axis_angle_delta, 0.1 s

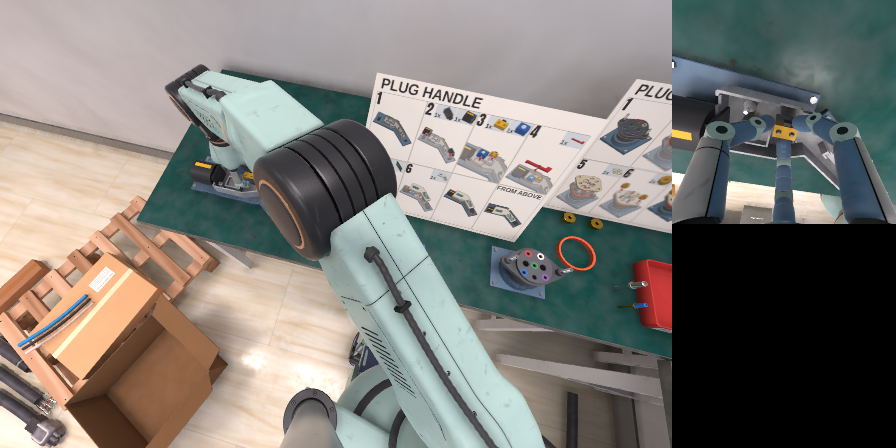R 258 601 48, 3 0 -100, -6 -100 0, 24, tips 0 -21 146, 17 10 145, -17 9 145. Base. Camera 27 235 642, 32 16 -93, 45 -90 0

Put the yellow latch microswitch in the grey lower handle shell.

position: 0.0 0.0 0.0; gripper: 2.7; thumb: 0.0 -0.1 0.0; index: 0.2 0.1 0.0; middle: -0.1 0.1 0.0
